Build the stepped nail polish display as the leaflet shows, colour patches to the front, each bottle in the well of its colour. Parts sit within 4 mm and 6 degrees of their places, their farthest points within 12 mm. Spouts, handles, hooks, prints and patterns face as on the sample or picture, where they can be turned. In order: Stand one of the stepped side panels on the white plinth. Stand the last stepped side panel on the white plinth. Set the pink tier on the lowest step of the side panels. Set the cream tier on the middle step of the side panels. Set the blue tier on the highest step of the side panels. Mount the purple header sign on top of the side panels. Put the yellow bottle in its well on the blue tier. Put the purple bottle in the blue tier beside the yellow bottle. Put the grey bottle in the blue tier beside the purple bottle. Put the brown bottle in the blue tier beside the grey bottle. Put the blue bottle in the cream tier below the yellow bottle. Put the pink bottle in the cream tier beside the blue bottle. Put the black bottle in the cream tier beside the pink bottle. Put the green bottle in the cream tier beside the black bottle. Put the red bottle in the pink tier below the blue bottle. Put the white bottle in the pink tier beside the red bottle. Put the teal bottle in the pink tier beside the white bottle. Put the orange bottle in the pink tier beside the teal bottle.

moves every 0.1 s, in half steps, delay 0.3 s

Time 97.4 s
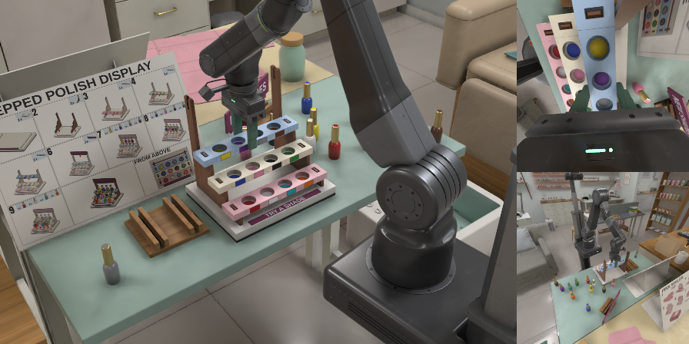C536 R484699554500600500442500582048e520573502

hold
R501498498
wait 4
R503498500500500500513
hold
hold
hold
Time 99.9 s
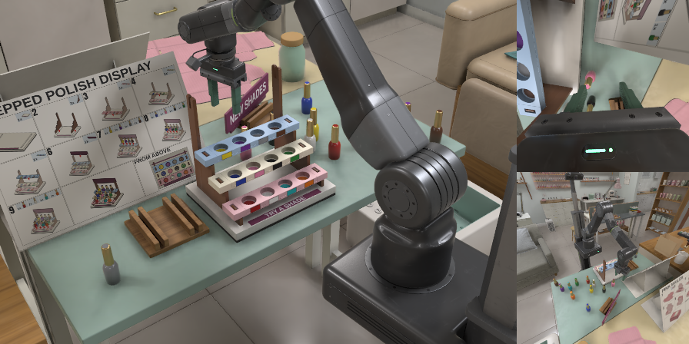C536 R472697592501600499421501561061e511591524

R522526583502484501500
R521520564502490501500
R516512542
R509506522
R504500508
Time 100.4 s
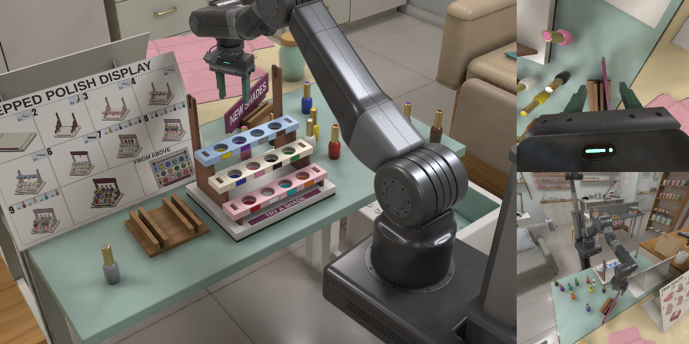C536 R476706619501600499411501545061e510610541

hold
R500498497
hold
hold
hold
R498498496
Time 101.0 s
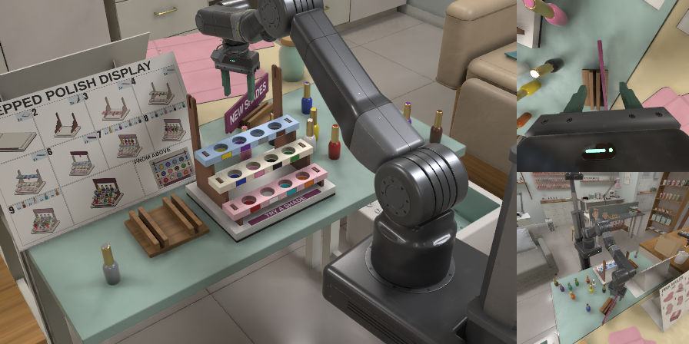C536 R478708625501600499410501543061e511615545

hold
R500498497500498500500
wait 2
R501510496502502501465
R499520494
R499530494
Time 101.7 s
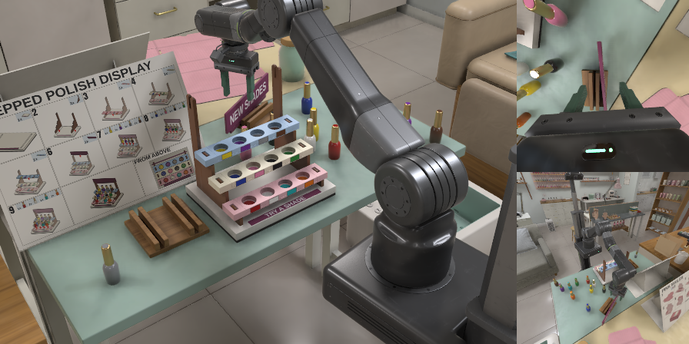C536 R478708625501600499410501543061e510615545

R500534497
R500528497502500501500
R501516498
R501506498
hold
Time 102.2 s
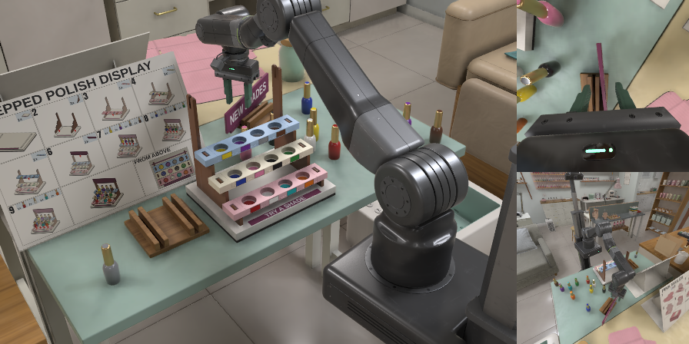C536 R478714624500600500410500543035e510618546

hold
hold
R501498496500500500474
hold
hold
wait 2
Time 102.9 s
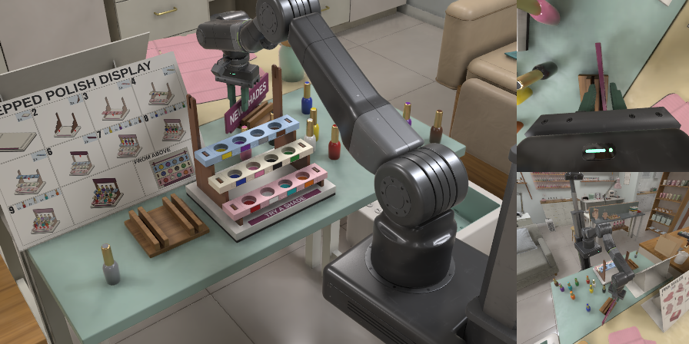C536 R478717624500600500410500543026e510618546

hold
R501490498
R501476498
R499458494
R499444484
R497428468501504498500
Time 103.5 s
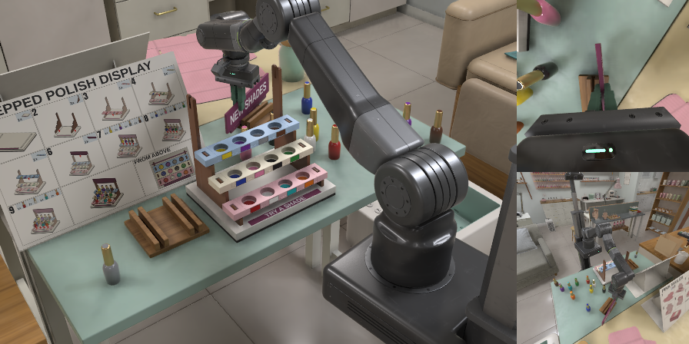C536 R478716624500600500410500543005e510618546

R495416451501510498500
R493410440500514500500
R492410436500518500500
R493412434498518499500
R493412434498518499500
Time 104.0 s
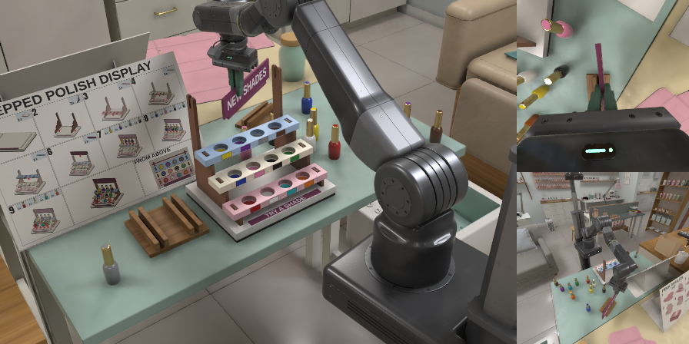C536 R477700618500600501412500547005e512606539

R493412434500518500500
R494414430500518500500
R493418427500518500500
R493422424498518499500
R491426420498518499500
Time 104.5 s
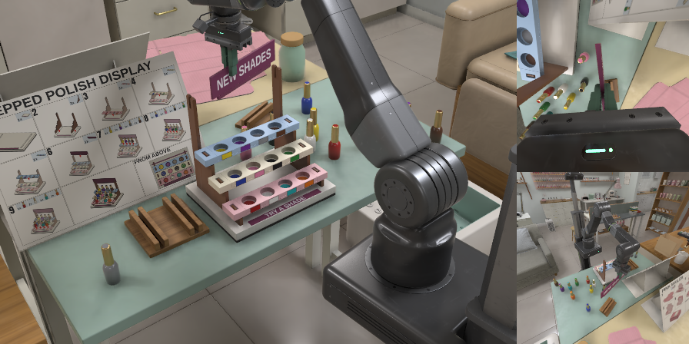C536 R475677601500600500421500561005e516587523

R490432414500518500500
R491438410500518500500
R491444407499518502500
R491454410499516502500
R492468418500510500500
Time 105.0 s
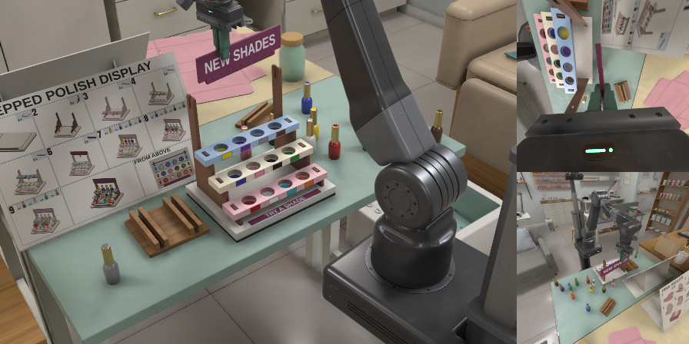C536 R472658583501600500431500572005e522573506

R494484435498506499500
R496502459
R499508482
hold
hold
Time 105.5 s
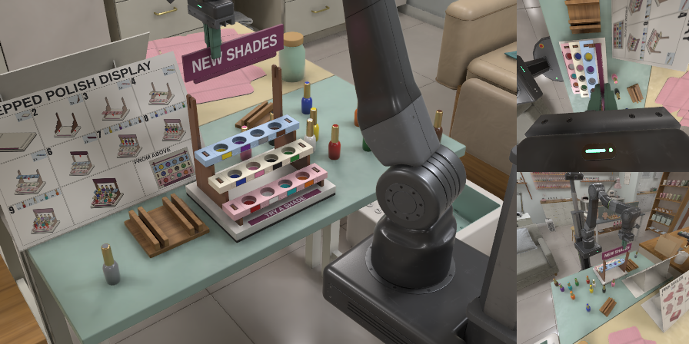C536 R470647558500600500442500581005e529566491

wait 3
R504500498
hold
R503498500
R503496500
hold
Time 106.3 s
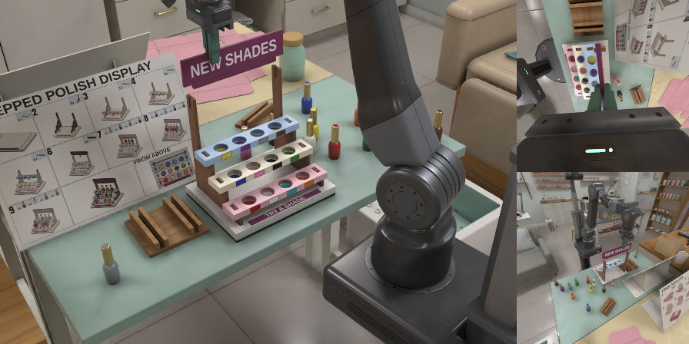C536 R469648556500600499442501581005e530565490

hold
R502500497502500501500
R501502496
R502502494
R501504496
R502506497
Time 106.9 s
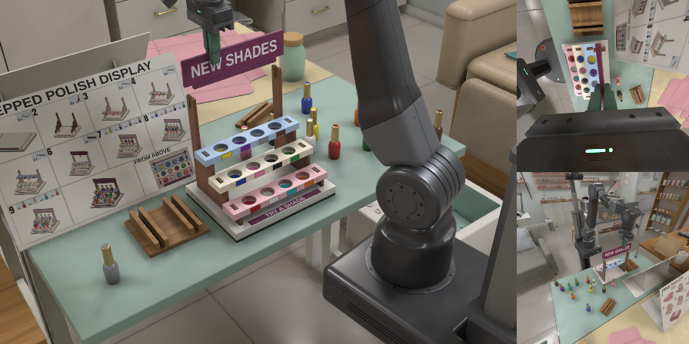C536 R469648556500600500442500581005e530565490

R502508497
R502510497
R501510498
R503508500
R503508500
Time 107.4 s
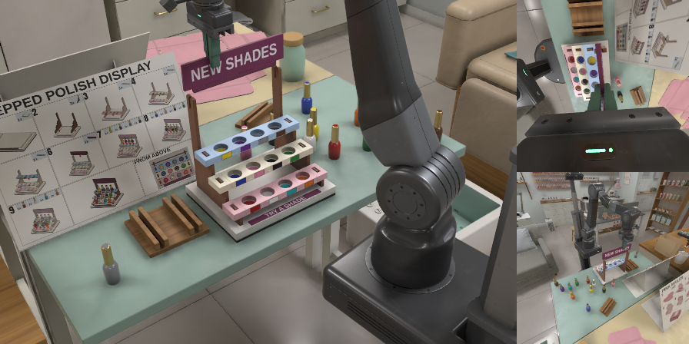C536 R469650555500600500442500581005e530565490

R503508500
R501510498
R502510497
R502508497
R503508500
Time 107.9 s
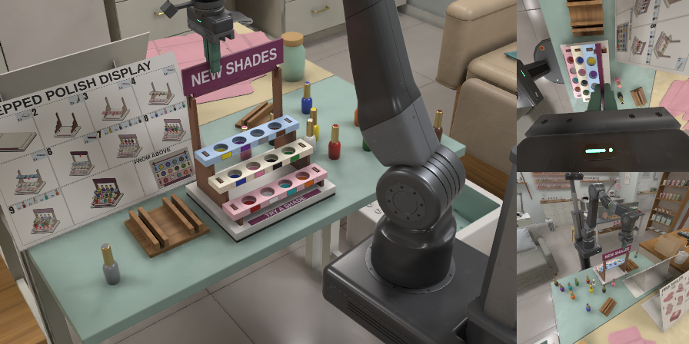C536 R469653555500600500442500581005e529565490

R503508500
R501508498
R501508498
R502508497
R504510498
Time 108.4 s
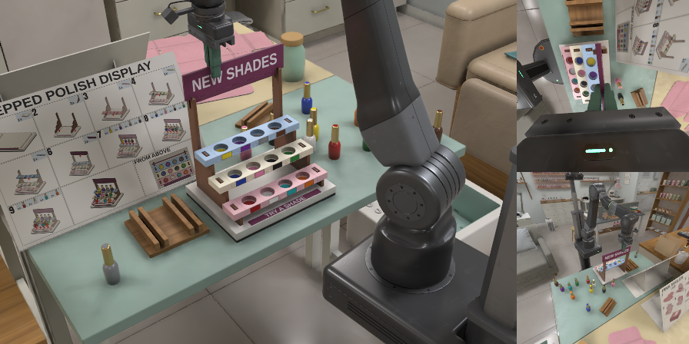C536 R469656555500600500442500581005e528566491

R503510500
R503508500
R503508500
R503510500
R504510501
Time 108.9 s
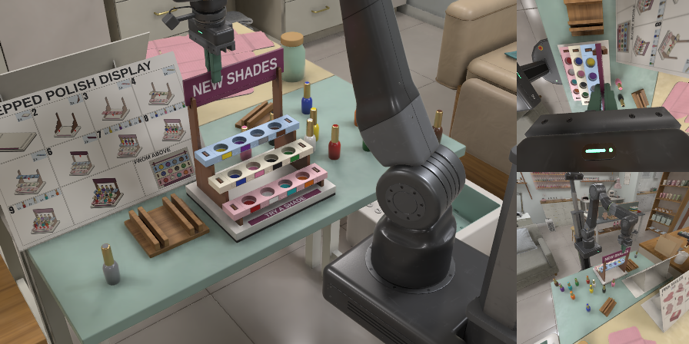C536 R469659555500600500442500581005e528566491

R504508501
R504508498
R502510497
hold
hold
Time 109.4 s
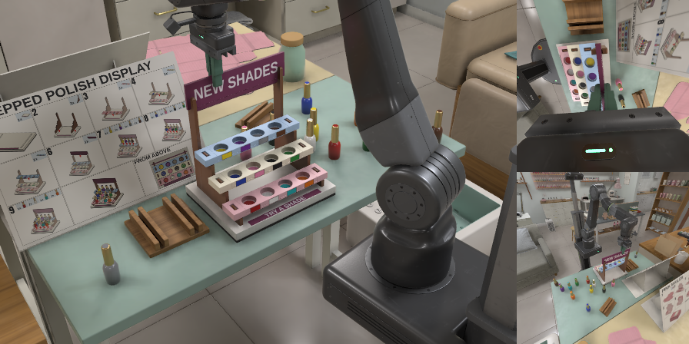C536 R470662556500600500442500581005e527567492

R501506498
R501500498
R501496498
R501494498
hold
hold
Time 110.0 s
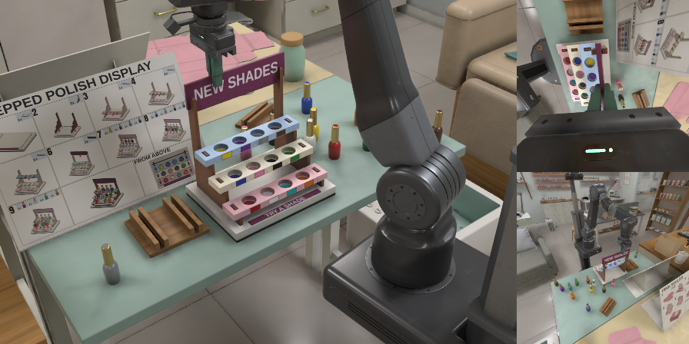C536 R470662556500600500442500581005e527567492

hold
R502498497500500500528
hold
hold
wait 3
R503492500
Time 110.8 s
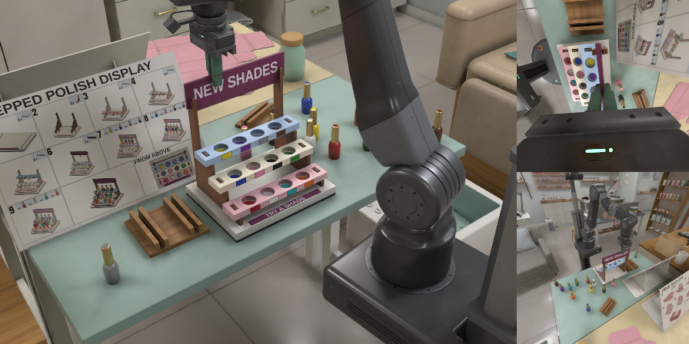C536 R470661555500600500442500581007e527567492

R504476501
R514458508
R535444527503496500500
R554442544501488498500
R564450554502478497500
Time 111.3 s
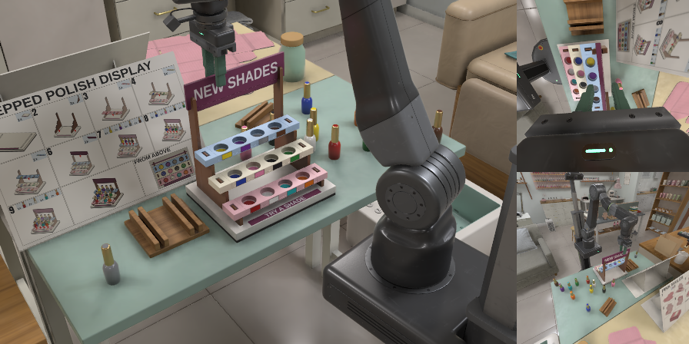C536 R470659556500600500442500581033e528566492

R566462556504470495500
R564470552506466495500
R561480549506464495500
R559492548506464495500
R558506549506464495500
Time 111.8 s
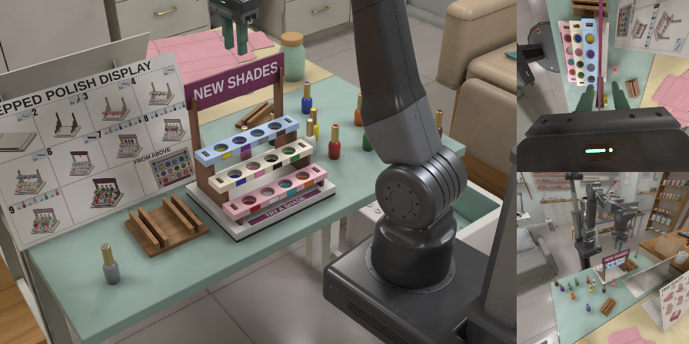C536 R483646567501600502430500572033e534564493

R556520548506464495500
R554528544508464496500
R551536542507464498500
R548542539507464498500
R545550537507464498500
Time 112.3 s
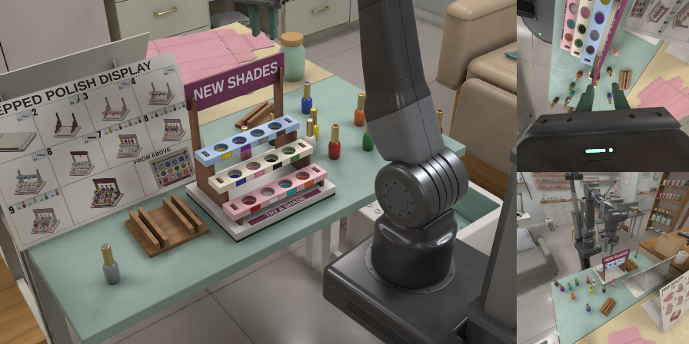C536 R499646581504600508410500544033e538565497

R542552534508464499500
R538554532508464499500
R535556530508464499500
R534560528508464499500
R532560527507464500500
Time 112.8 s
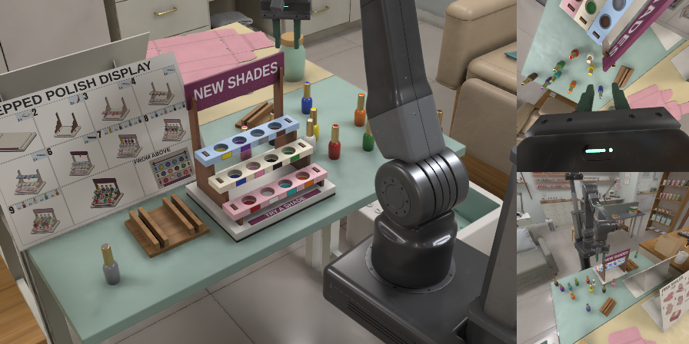C536 R511658592501599516401500512033e540566502

R531560526509466502500
R529562525509466502500
R527564524508464503500
R526568522506464502500
R524572518506464502500
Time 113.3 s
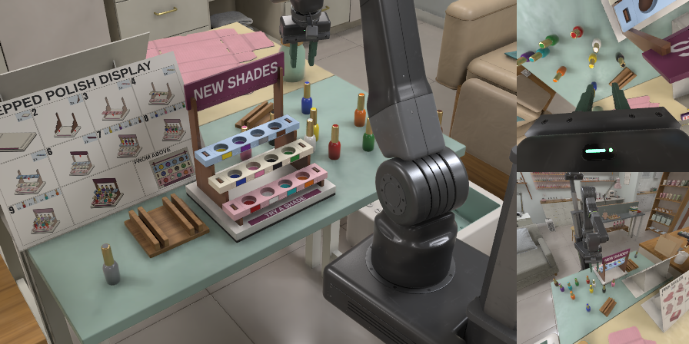C536 R520674601495597522402500478033e541569511

R519574515508468503500
R514574511506476502500
R510564507504484501500
R504546501502492501500
R502526497
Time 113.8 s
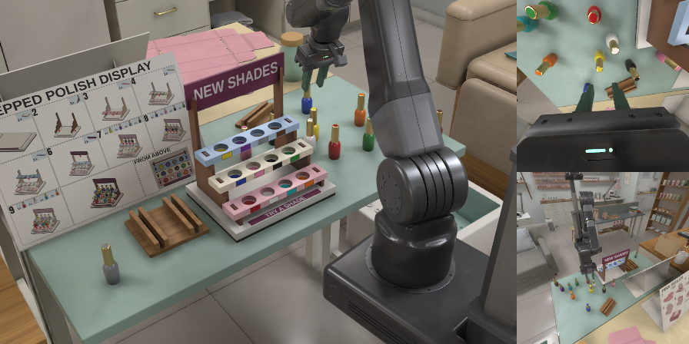C536 R526692606486596524413500451033e543576523

hold
R500500497
hold
hold
hold
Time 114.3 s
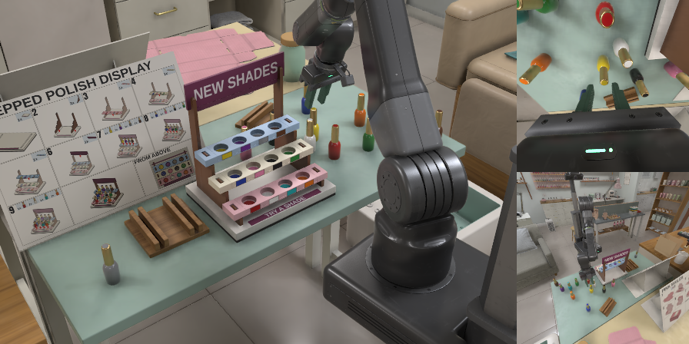C536 R528705608482595525419500442033e542581530

hold
R497498498
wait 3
R501514496
R499532494503500500500
R498536496
R498526496
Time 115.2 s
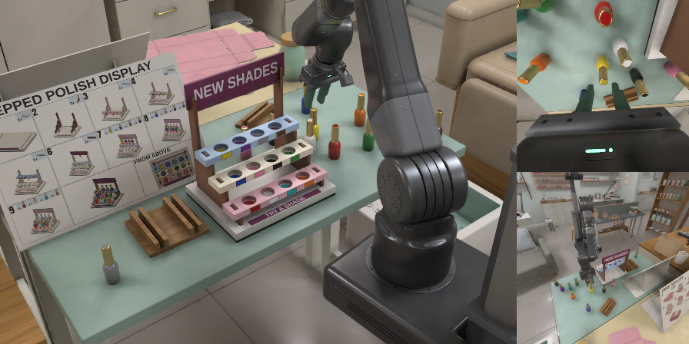C536 R527705608482595525419500442033e542581530

R501512496
hold
hold
R500498497
R500498497500500500480
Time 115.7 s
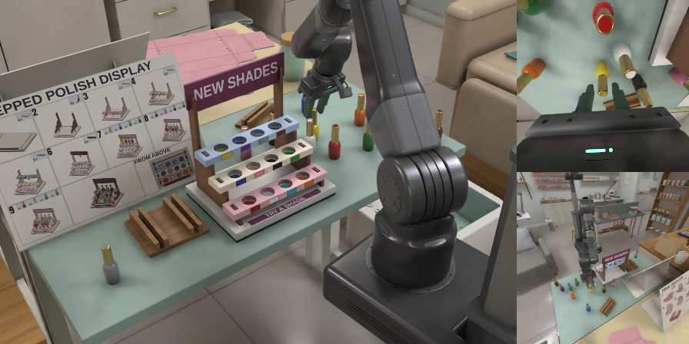C536 R527712608482595526418500442033e540584533

hold
hold
hold
hold
hold
R501496498
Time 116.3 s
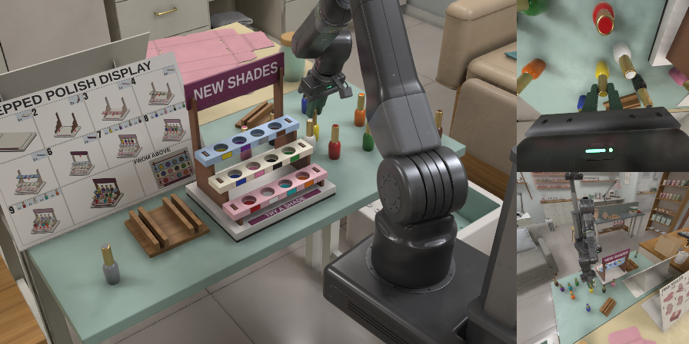C536 R527712607482595526418500442017e540584533

R501478498
R500454497
R498424496
R496402495
R496390489
R495390481
R489396469
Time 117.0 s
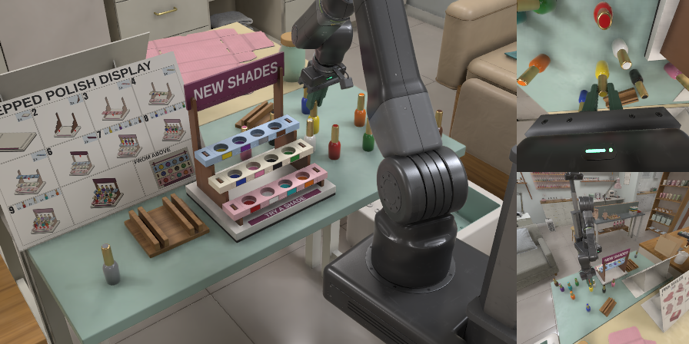C536 R527703607482595526418500442017e542580528

R483406457
R476426439
R470444424
R464468412
R460486404
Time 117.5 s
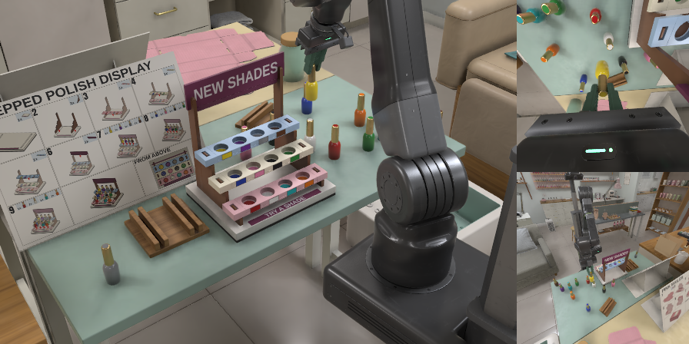C536 R525676601482595526418501442017e546568510

R451496402
R443498403
R434498409
R426500416
R416500425
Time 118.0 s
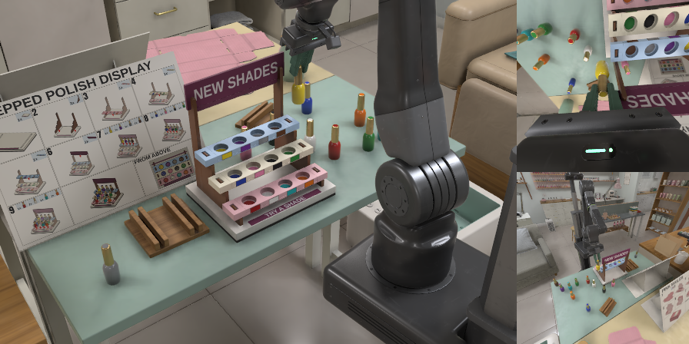C536 R514668578483595526418501442017e549561490

R410500433497498500500
R405502440
R403504446499500502500
R410510453
R425516463
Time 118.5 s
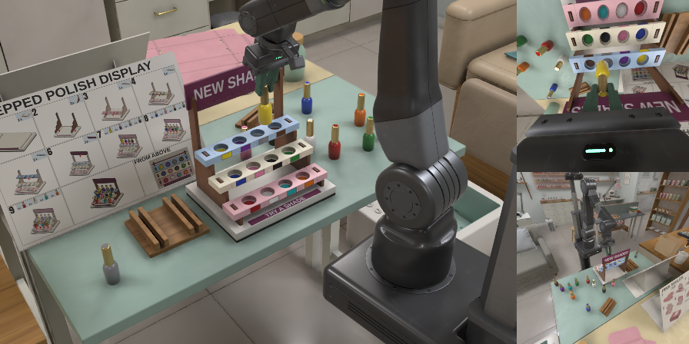C536 R496668558483595526418501442017e547559480

R451520478
R475518491
R492512497
hold
R501498498
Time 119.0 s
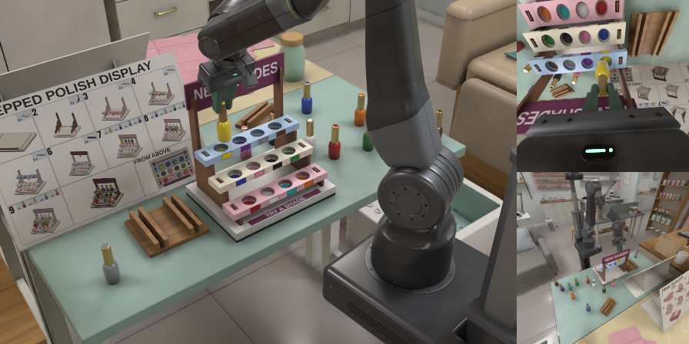C536 R473671546483595525419500442017e537561480

hold
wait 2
R503498502
hold
hold
R503500500
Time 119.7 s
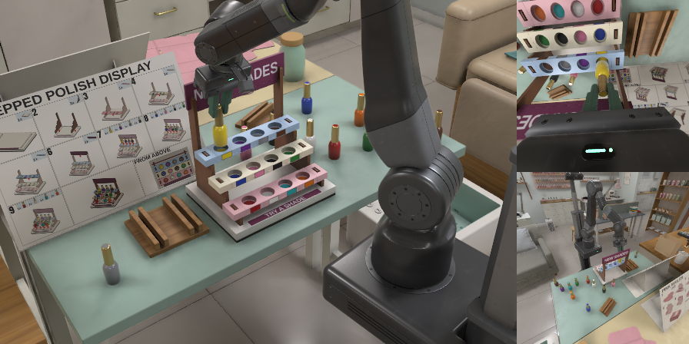C536 R471673545482595525419500442017e535562481

hold
hold
R501506496
R499514492
R499518494
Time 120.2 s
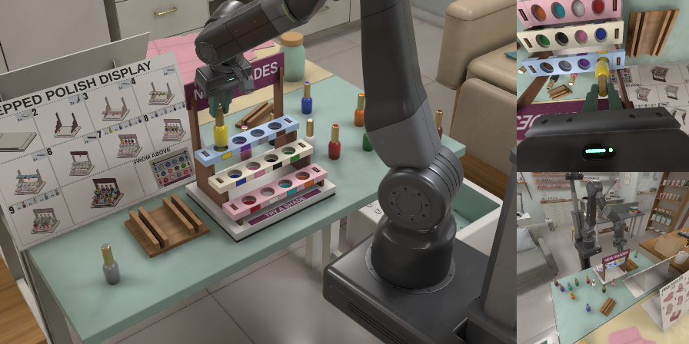C536 R471674545482595525419500442017e535562481

R501516498
R503514500
R504510498
R501506498
hold
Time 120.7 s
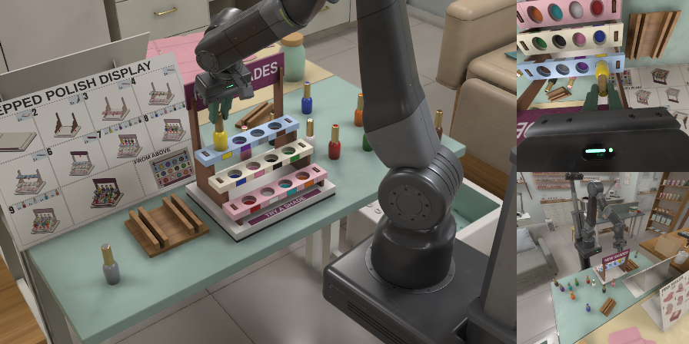C536 R471677545482595525419500442017e533562482

hold
hold
R503500500500500500516
hold
hold
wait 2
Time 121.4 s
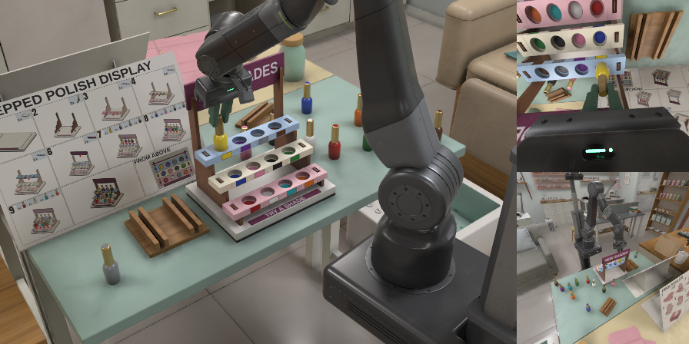C536 R471679545482595525419500442017e532563482

hold
R501490498
R503472500
R515458507
R538452519
R560458533498500499500
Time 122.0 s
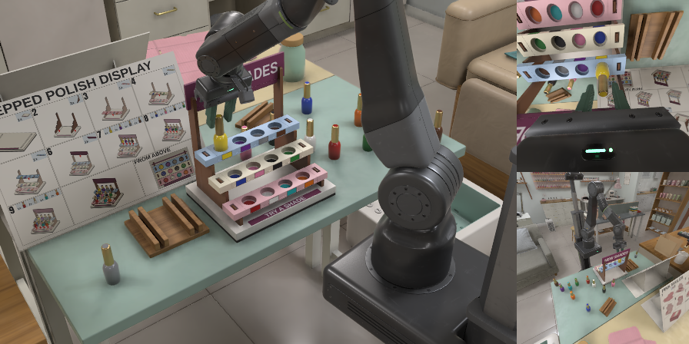C536 R471678545482595525419500442033e533563482

R579470545497500498500
R588484550495500496500
R592494551494500495500
R595500550494500495500
R594504552494500495500
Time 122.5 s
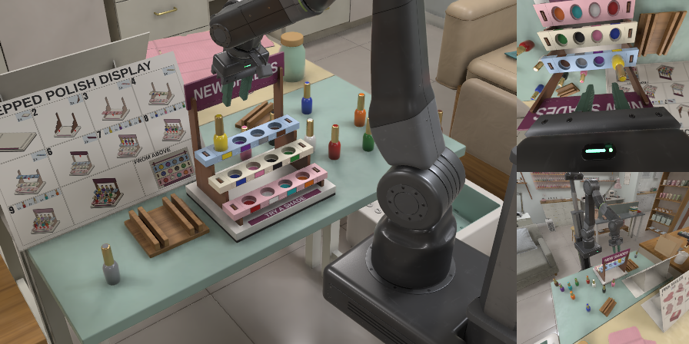C536 R482668551483596524419500442033e543560480

R594510552495500494500
R592514551495500494500
R592516551494502495500
R592520551494502495500
R591522549495500494500
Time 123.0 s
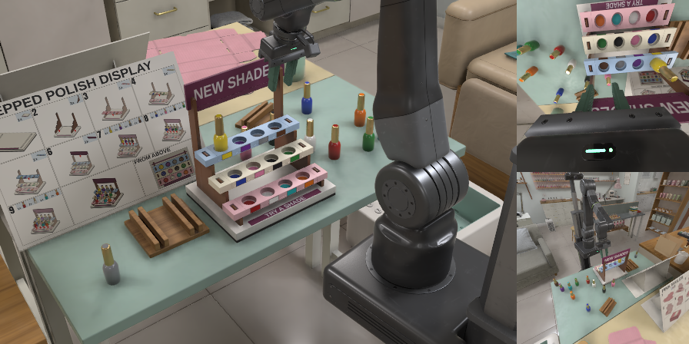C536 R507668565487597518419500441033e548560485

R589526548495500494500
R589530548495500494500
R587534547494500495500
R586536546495500496500
R586540546496500495500
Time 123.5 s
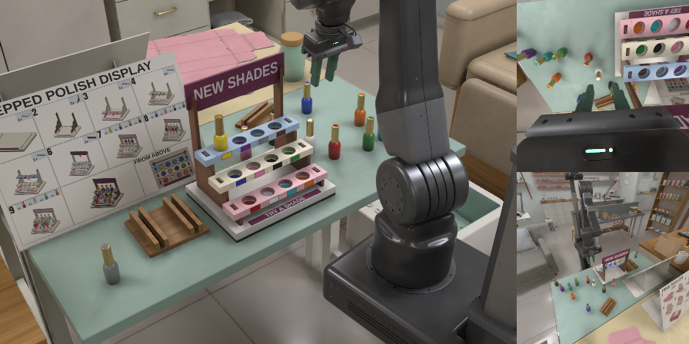C536 R532674579491599512419500442033e550563498

R584542545495500494500
R583544543495500494500
R583546543495500494500
R583546543494500495500
R582546545495500496500
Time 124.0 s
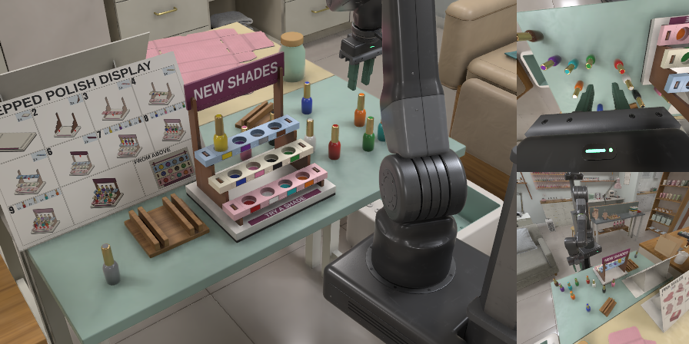C536 R553684591494600507419500442033e554570515

R582546545496500495500
R575542540496500495500
R566536533
R552528525
R535518517
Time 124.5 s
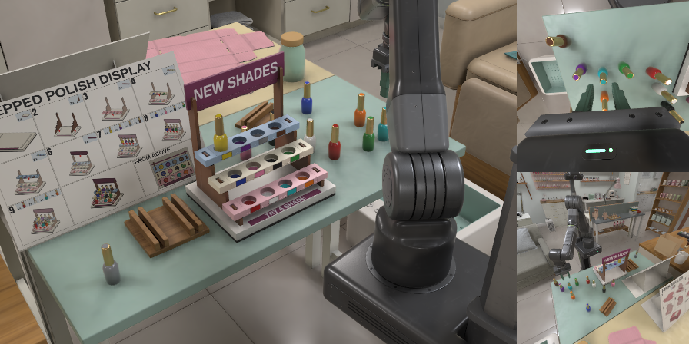C536 R578698605499600501419499441033e563581534

R518508509
hold
hold
hold
hold
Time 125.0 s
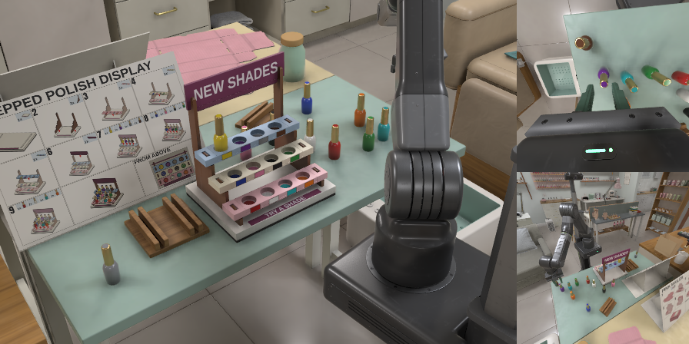C536 R590705612500600500419500441033e569589542

hold
R498498496
hold
R498498496
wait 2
R498514496500502500500
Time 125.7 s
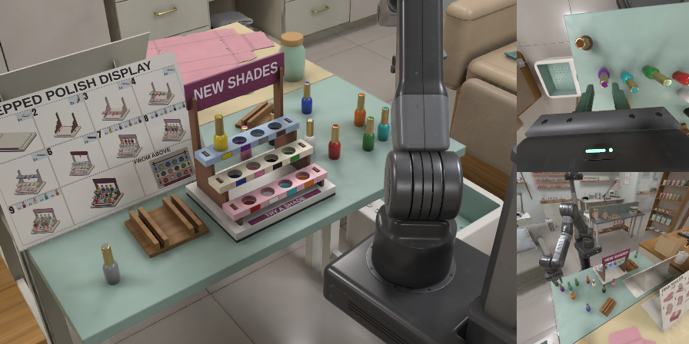C536 R590705612500600500419500441033e569589542

R498532493
R499536494
R500528497
R500514497
hold
hold
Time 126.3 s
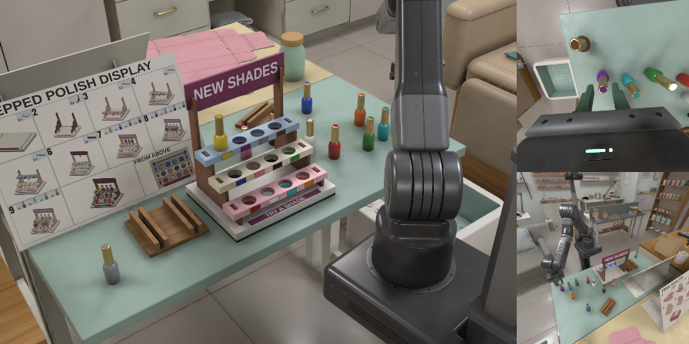C536 R589711611500600499418500442033e569591544

hold
R500498497500500500480
hold
hold
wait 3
R500494497
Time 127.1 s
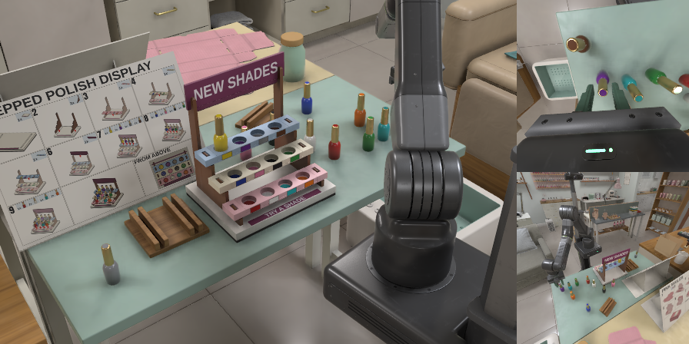C536 R589713611500600500418500442025e569592545

R500478497
R498454496
R494424495
R486402492
R474394485
R461398475
